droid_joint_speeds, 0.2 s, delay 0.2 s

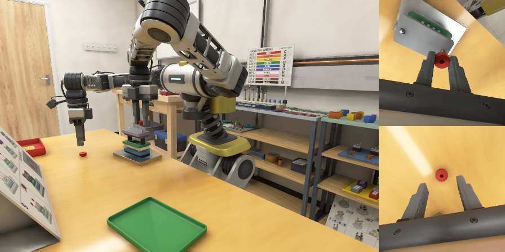R joints 85 35 -85 102 86 -93 -101, 437 -123 62, 0 0 -100, -22 -98 0, 47. L joints 117 20 -98 127 -68 77 135, 263 27 139, 0 0 -100, -54 84 0, 23. Torso joints 305. Base. Camera 530 752 290, -52 -82 -22, -84 54 0

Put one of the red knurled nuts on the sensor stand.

[0.00, 0.00, 0.00, 0.00, 0.00, 0.00, 0.00, 0.57, -0.07, -0.01, -0.09, 0.04, -0.13, -0.07, 0.04, 1.00, 0.000, 0.000, 0.000, 0.00]
